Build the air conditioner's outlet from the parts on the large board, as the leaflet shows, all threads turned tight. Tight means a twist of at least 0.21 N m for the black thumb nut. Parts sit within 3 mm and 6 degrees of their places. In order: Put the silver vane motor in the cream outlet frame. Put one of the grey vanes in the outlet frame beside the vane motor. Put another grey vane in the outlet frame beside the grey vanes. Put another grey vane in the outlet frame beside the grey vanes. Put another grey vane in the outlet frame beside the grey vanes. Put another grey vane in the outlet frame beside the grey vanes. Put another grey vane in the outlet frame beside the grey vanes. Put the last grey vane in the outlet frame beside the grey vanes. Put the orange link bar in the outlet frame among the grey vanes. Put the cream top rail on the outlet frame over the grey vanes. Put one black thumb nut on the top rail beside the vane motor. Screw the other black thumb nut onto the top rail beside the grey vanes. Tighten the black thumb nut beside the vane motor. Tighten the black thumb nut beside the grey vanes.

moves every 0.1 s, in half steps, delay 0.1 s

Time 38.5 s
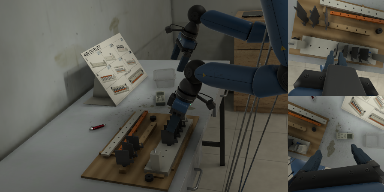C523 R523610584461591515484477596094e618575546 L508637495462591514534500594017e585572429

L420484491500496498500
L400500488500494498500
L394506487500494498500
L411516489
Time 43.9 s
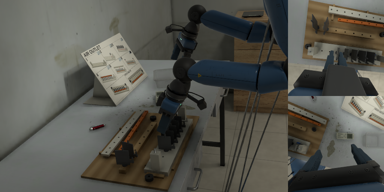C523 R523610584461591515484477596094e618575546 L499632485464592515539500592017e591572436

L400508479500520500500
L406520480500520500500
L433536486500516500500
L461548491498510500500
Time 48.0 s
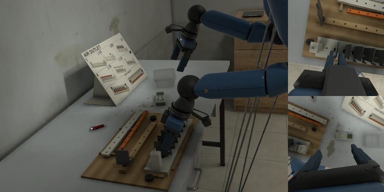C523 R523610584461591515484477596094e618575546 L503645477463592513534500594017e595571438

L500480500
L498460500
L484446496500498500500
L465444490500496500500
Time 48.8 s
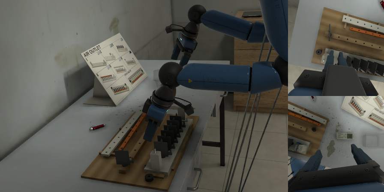C523 R523610584461591515484477596094e618575546 L490633474463592511529500596017e588574444

L424528484500490500500
L450542488500492500500
L476544494
L493538498
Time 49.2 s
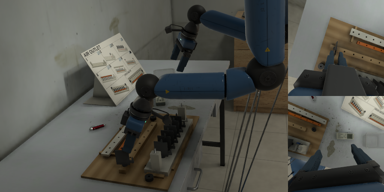C523 R523610584461591515484477596094e618575546 L471641470462592508520499598017e572577450

L502522500
L502506500
hold
L500500500500500500483
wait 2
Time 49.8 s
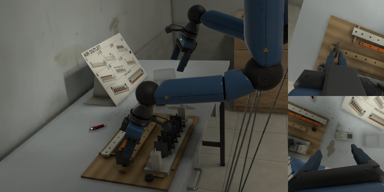C523 R523610584461591515484477596094e618575546 L471645470462592508520500598017e571577450

hold
hold
hold
hold
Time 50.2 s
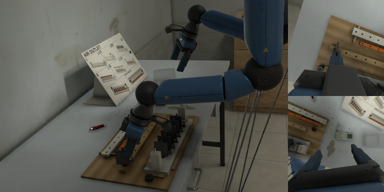C523 R523610584461591515484477596094e618575546 L471645470462592508520500598002e571577450

hold
L500478500
L504456501
L520454505500506500500
L539462509500512500500
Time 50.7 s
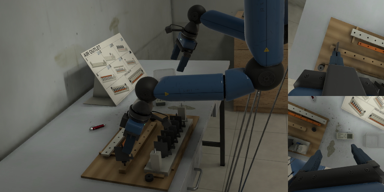C523 R523610584461591515484477596094e618575546 L472640470462592508520500598002e572577450

L568482510500518500500
L592504506500520500500
L597512493500514502500
L588512480
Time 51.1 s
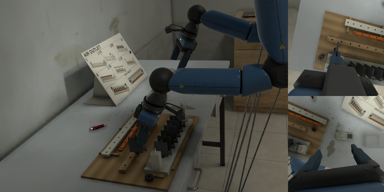C523 R523610584461591515484477596094e618575546 L486636472463592512532500595002e585575447

L559518481
L529524491
L509518496
hold
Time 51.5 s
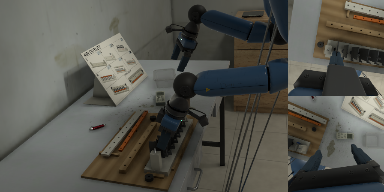C523 R523610584461591515484477596094e618575546 L499639469463592514534500594002e598570444

L500502500
hold
hold
L500506500
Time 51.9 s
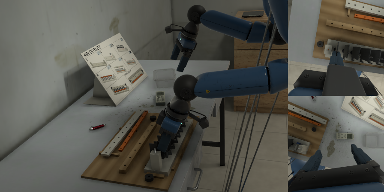C523 R523610584461591515484477596094e618575546 L500641468463592513534500594002e598570445

L500516500
L500518500
L500516500
L500510500
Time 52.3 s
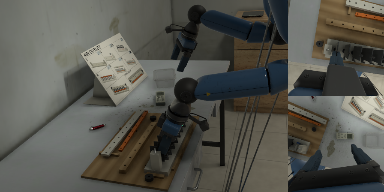C523 R523610584461591515484477596094e618575546 L500644468463592513534500594002e597570445

hold
hold
L500500500500502498510
L500500500500502498508
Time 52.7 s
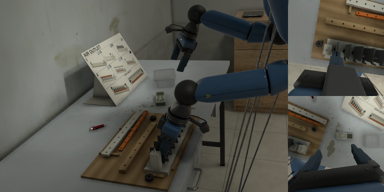C523 R523610584461591515484477596094e618575546 L500645468463592514534500594002e597571445

L500500500500500500500
hold
hold
hold
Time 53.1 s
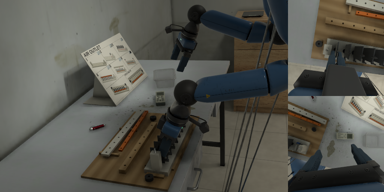C523 R523610584461591515484477596094e618575546 L500645468464592514534500594010e597571445

L500488500
L500468500
L499450504500498500500
L497440511501494498500
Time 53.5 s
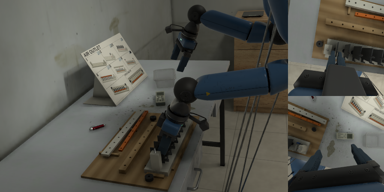C523 R523610584461591515484477596094e618575546 L500643468463592514535500594010e598570445

L488454528506482492500
L476486553511464485500
L467510576513450478508
L462520590517442475500
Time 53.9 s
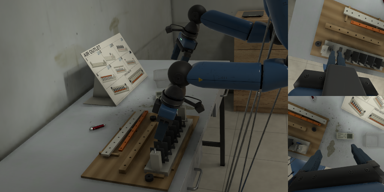C523 R523610584461591515484477596094e618575546 L497633475467594512519494598010e592572442

L460524596517436475500
L462524596512434474500
L464522595510434475500
L463522594511434477500
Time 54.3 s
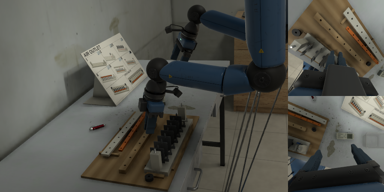C523 R523610584461591515484477596094e618575546 L489638496480597510471485594018e569577449

L461522594507434478500
L461520594504434476500
L463520592503434479500
L465520585502438481500
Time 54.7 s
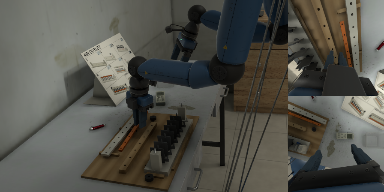C523 R523610584461591515484477596094e618575546 L480643517493599508426490567018e547575465

L473522566501452485500
L486528536500474490500
L497524513499490496500
L500510502500496500500
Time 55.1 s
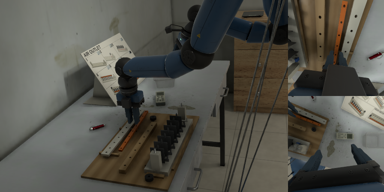C523 R523610584461591515484477596094e618575546 L474649532503600506407500537018e531567479

L500502498
hold
hold
hold
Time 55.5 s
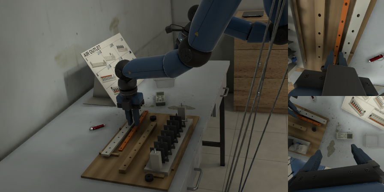C523 R523610583461591515484477596094e618575546 L474650532502600506406500535018e530566480

L500512498
L500524498
L500526498502500500500
L500524498
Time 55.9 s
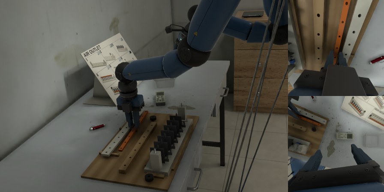C523 R523610584461591515484477596094e618575546 L474653532503600506406500535018e530566480

L500514500
hold
hold
L500500500500500500482
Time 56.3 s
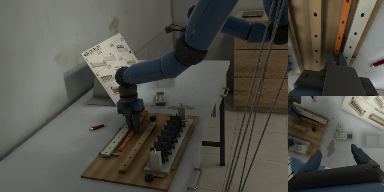C523 R523610584461591515484477596094e618575546 L474657532503600507406500535018e528565481

hold
hold
hold
hold
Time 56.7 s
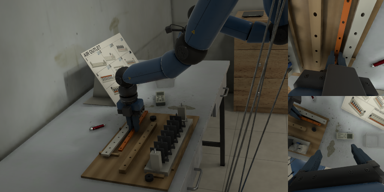C523 R523610584461591515484477596094e618575546 L474657532503600507406500535013e528564481

hold
L502480500
L501460498
L507440494
L517428486498500500500
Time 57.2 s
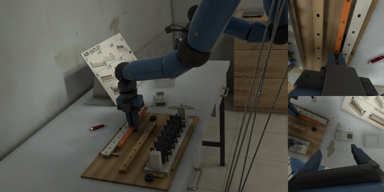C523 R523610584461591515484477596094e618575546 L474652532503600507406500535013e530566479

L540440470
L562462452496500501500
L574476441
L577484438496500499500
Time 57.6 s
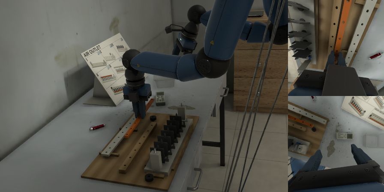C523 R523610584461591515484477596094e618575546 L484639523501600505406499535013e542573470

L577488438496500499500
L578488440496500501500
L578488440496500501500
L574490441496500501500
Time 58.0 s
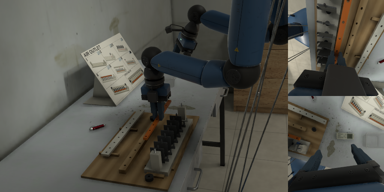C523 R523610584461591515484477596094e618575546 L501636510501600503406499535013e558577456

L565498447496500499500
L552508458496500499500
L529522476
L512530491
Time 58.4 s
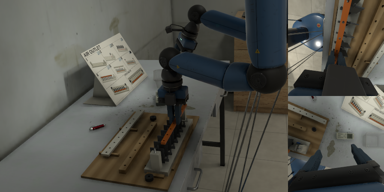C523 R523610583461591515484477596094e618575546 L514636499500600500406500535013e571577445

L504522499
hold
hold
hold
L498514499
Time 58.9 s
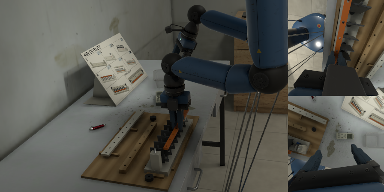C523 R523610584461591515484477596094e618575546 L515640499501600500406501535013e572576443

L498528499
L498532499
L498530500
L500524500
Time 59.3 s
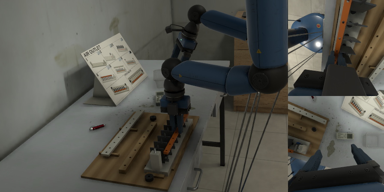C523 R523610584461591515484477596094e618575546 L515644498501600500406501535013e572576444

L502516500
L500516500502500501500
L498518500
L498516500
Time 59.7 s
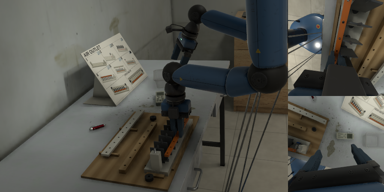C523 R524610584461591515484477596094e618575546 L515648498500600499406500534013e571577444

hold
hold
hold
L496504501
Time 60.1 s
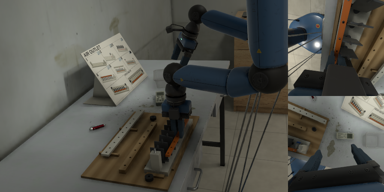C523 R524610583461591515484477596094e618575546 L515648498499600499406500533013e572576444

L496494501
L496484501
L500478498
L502474500
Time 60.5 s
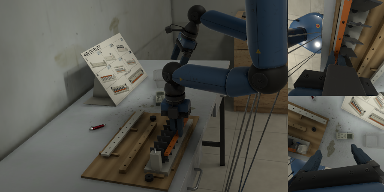C523 R523610584461591515484477596094e618575546 L514647498500600500406500534013e572577444

L502474500
L500474500
L500478500
L500488500
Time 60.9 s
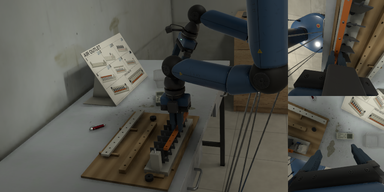C523 R523610584461591515484477596094e618575546 L515641498500600500406500534013e572576443

hold
hold
hold
L500514500
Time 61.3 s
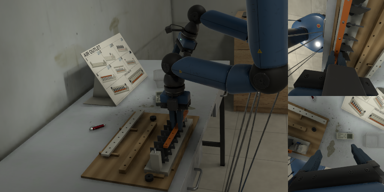C523 R523610584461591515484477596094e618575546 L515640498500600500406500534013e573576443

L500530500502502500500
L500534500
L500530500
L500522500
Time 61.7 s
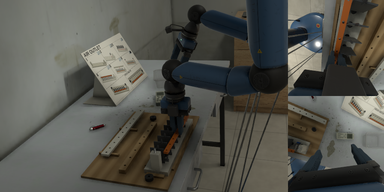C523 R523610584461591515484477596094e618575546 L515646498500600501406500535013e572576443

L500516500
L500512500
L500512500
hold
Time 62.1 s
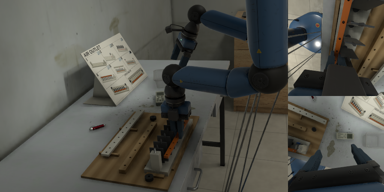C523 R523610584461591515484477596094e618575546 L515649498500600502406500535013e572576444

hold
hold
L500492498
L500482498
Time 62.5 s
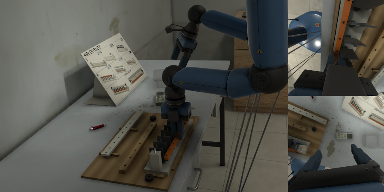C523 R523610584461591515484477596094e618575546 L515650498501600502406500535013e572576444

L500476500
L500476500
L500476500
L500476500
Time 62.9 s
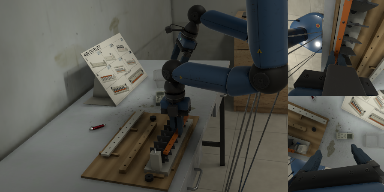C523 R523610584461591515484477596094e618575546 L515645498500600501406500535013e572576443

L500476500
L500480500
L500488500
hold
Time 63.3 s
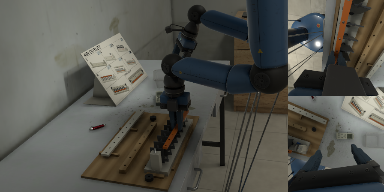C523 R523610584461591515484477596094e618575546 L515640498500600501406500535013e573576443

hold
hold
L500514500
L500528500
L500532500
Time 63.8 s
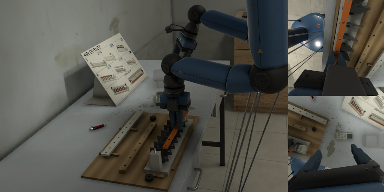C523 R523610584461591515484477596094e618575546 L515641498500600501406500535013e573576443

L500530500
L500524500
L500516500
L500512500
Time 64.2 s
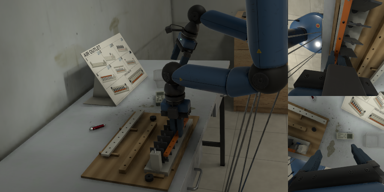C523 R523610584461591515484477596094e618575546 L515648498500600501406500535013e572576444

L500512500
hold
hold
hold
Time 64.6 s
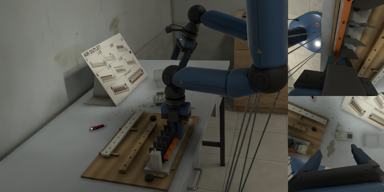C523 R523610584461591515484477596094e618575546 L515650498500600502406500535013e572576444

L500492498
L500482498
L500476500
L502476500
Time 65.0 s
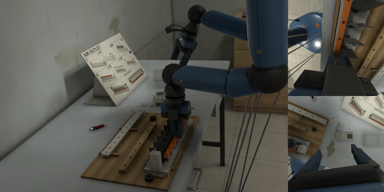C523 R523610584461591515484477596094e618575546 L515649498500600501406500535013e572576444

L500476500
L500476500500500498500
L500476500
L500478500
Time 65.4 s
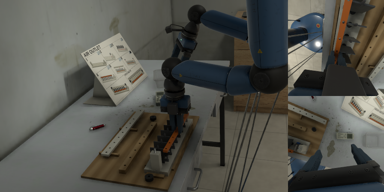C523 R523610584461591515484477596094e618575546 L515643498500600501406500535013e572576443

L500488500
hold
hold
L500514502
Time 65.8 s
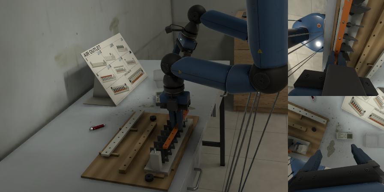C523 R523610584461591515484477596094e618575546 L515640498501600501406501535013e573576443

L500528502502498500500
L500532500
L500530500
L500524500
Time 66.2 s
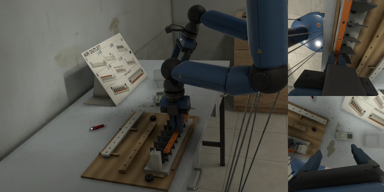C523 R523610584461591515484477596094e618575546 L515644498501600501406501534013e572576444

L500516500
L500512500
L500512500
hold
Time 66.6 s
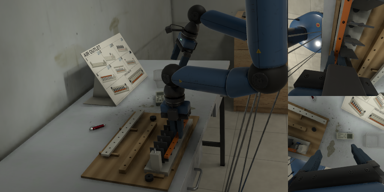C523 R523610584461591515484477596094e618575546 L515649498501600502406501534013e572577444

hold
L500502498
hold
L500502498498500500511
